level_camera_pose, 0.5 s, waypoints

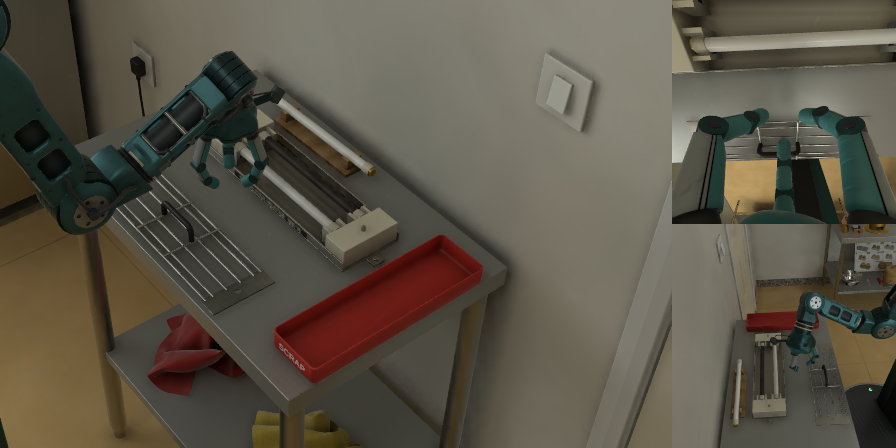R -128 1141 1348, 0 100 0, 12 0 -99, 41, tips 0 -29 152, 25 14 152, -25 15 152. Base. Camera 1228, 2 68 73, 100 -4 0
R468785587500600500512500401041t500500500i500500500m500500500 B500500500

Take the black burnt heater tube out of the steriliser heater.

R502786606500600500516500401041t500499500
